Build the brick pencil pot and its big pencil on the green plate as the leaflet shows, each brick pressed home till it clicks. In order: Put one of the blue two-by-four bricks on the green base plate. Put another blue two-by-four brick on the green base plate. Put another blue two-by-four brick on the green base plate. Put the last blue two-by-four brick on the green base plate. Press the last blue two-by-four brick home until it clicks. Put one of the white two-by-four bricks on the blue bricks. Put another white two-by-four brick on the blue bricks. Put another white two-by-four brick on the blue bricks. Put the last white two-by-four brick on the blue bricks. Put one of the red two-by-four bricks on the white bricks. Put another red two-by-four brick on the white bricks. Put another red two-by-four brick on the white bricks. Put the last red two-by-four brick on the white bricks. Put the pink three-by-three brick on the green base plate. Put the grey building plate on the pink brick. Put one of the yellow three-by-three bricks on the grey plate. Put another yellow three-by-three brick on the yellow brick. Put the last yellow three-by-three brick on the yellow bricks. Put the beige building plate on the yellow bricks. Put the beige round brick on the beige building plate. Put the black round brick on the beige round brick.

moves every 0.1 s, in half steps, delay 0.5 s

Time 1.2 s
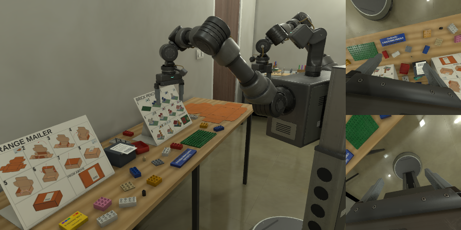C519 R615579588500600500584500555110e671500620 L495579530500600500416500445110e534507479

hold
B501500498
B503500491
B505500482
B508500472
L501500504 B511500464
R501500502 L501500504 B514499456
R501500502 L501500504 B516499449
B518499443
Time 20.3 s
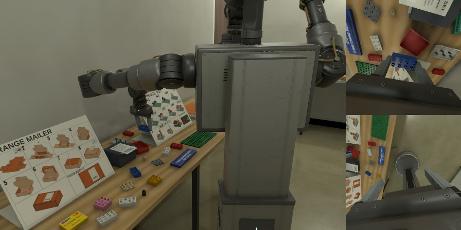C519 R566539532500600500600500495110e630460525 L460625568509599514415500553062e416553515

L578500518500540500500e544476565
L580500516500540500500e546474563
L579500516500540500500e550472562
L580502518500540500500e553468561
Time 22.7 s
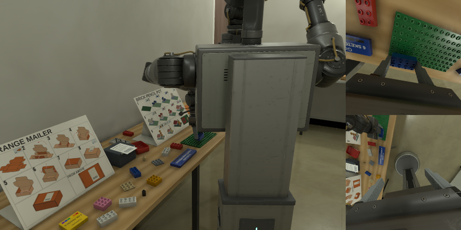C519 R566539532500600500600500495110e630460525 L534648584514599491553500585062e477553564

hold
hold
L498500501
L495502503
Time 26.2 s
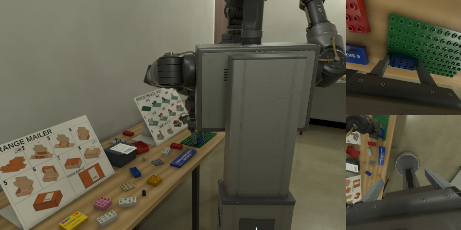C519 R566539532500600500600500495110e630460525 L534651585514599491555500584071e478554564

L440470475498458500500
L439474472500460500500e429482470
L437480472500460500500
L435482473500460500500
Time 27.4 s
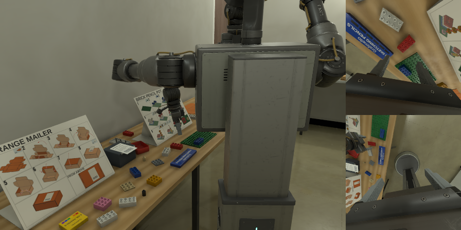C519 R566539532500600500600500495110e630460525 L502633572516599503483500599071e439545546

L428494484500460500500
L427494486500460500500
L427494488500458500500e462484445
L428496490500460500500
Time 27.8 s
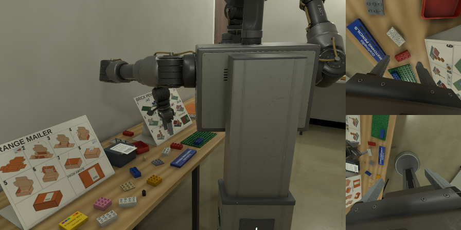C519 R566539532500600500600500495110e630460525 L486631567514599508453500588071e428544535

L427498494500460500500
L425498494500460500500
L427498496500460500500
L424500497500460502500
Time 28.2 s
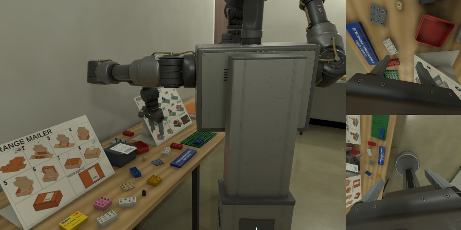C519 R566539532500600500600500495110e630460525 L472630565512599511430500571071e419542524

L425502502500460502500
L427502504500460500500
L427502504500458500500
L426502506500458500500
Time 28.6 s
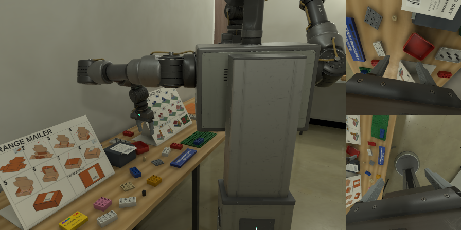C519 R566539532500600500600500495110e630460525 L459629564509599514415500552071e413541513

L426504508500460500500
L425504510500460500500
L425506510500460502500
L429506513500460502500
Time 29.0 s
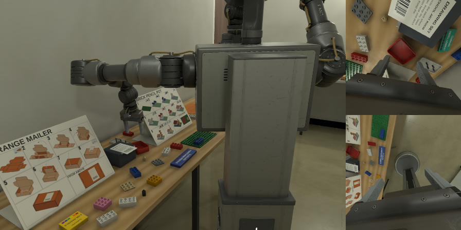C519 R566539532500600500600500495110e630460525 L443630564505599516403500525071e410540506

L428508515501460502500
L428510517502460500500
L428512517500460500500
L430512517500460500500e506500518
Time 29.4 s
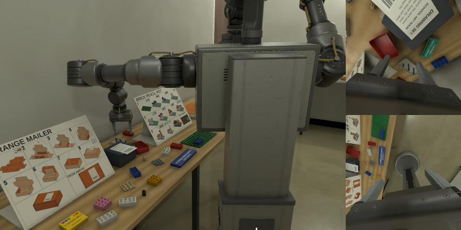C519 R566539532500600500600500495110e630460525 L428631566500599516400501497071e409540502

L430514517500460502500
L432516518500460502500
L432522518500458502500
L435526519502460500500
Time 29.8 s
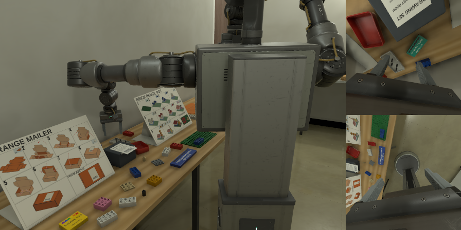C519 R566539532500600500600500495110e630460525 L412633570495599515406501466071e409541503

L440532516502462500500
L449536514500464500500
L467536508500470502500
L484530504500478502500
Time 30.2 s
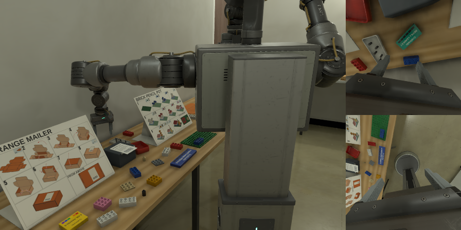C519 R566539532500600500600500495110e630460525 L398637574491599513420500440071e412543509

L493516502
hold
hold
hold
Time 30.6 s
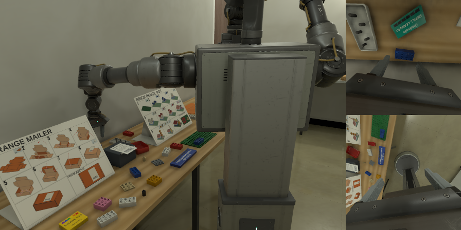C519 R566539532500600500600500495110e630460525 L389644576489599510434500425071e416548517

hold
L502520500
L502538500500498500500
L500546500
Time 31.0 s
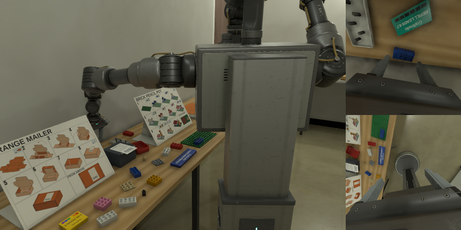C519 R566539532500600500600500495110e630460525 L388646576487599510438500422071e417549519

L500540500
L500526500
hold
hold
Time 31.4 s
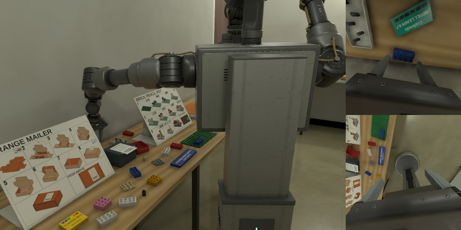C519 R566539532500600500600500495110e630460525 L388649576487599510438500421071e418551520

hold
hold
L500500500500500500460
L500500500500500500460
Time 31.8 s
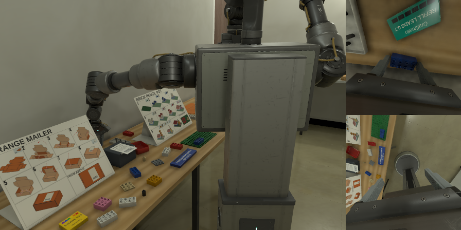C519 R566539532500600500600500495110e630460525 L388655576487599510438500421071e420555521

L500498500500500500460
hold
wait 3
L500500500500500500460
L500496500500500500490
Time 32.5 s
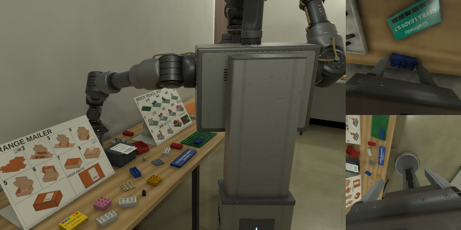C519 R566539532500600500600500495110e630460525 L388655576487599510438500421071e420555521

L502476500500500500490
L504452499502502500490
L513438497502514500500e473454468
L526438494500528500500e475452469
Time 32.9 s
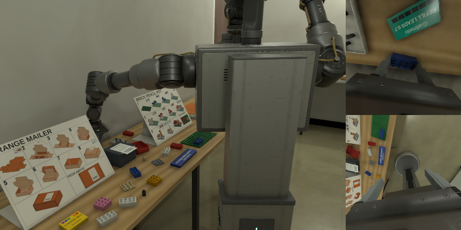C519 R566539532500600500600500495110e630460525 L388655576487599510438500421062e420555521

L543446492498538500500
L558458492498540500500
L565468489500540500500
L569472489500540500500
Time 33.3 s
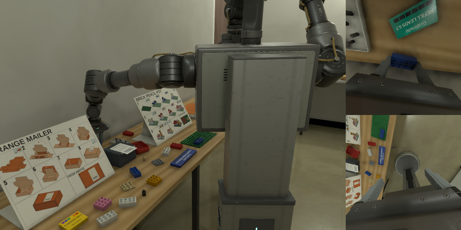C519 R566539532500600500600500495110e630460525 L389649576487599511437500422062e416550518

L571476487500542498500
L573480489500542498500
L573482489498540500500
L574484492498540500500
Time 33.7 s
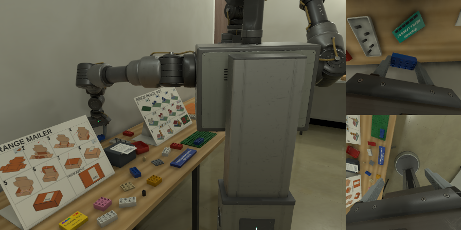C519 R566539532500600500600500495110e630460525 L400638575490599514418500443063e412543511

L574486492500540500500
L574488492500542498500
L574488494500542498500
L575490496500540500500
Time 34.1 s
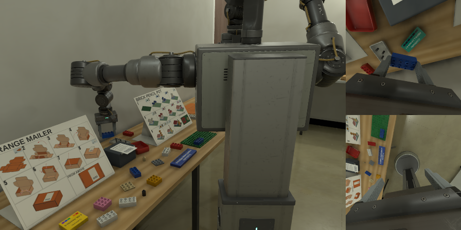C519 R566539532500600500600500495110e630460525 L412634573494599516406500466062e410541506

L577490499500540500500
R502500500 L576492501498540500500e510494527
L574492502498540500500e513492532
L576494503500542500500
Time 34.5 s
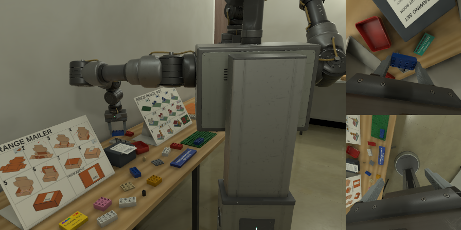C519 R566539532500600500600500495110e630460525 L429631571500599517400500498062e410540506

L575496505500542500500
L570496507500538500500
L546498505498524500500
hold
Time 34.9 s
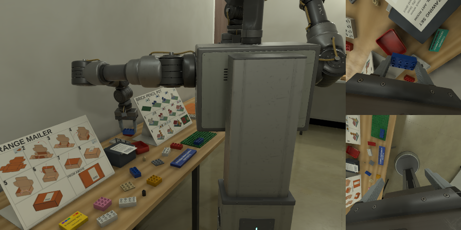C519 R566539532500600500600500495110e630460525 L444629571504599516403500526062e412540511

L502500500500502498500
hold
hold
hold
